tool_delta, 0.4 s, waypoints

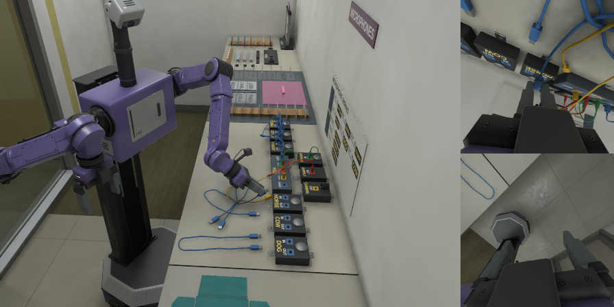R -361 661 793, 0 100 0, -53 0 -85, 94. L 111 857 1082, 77 64 -2, -11 16 98, 17. Base. Camera 951, 0 54 84, 100 0 0

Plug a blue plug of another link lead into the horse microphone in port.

R500500500500500500500 L485503503498504425484 B500500500
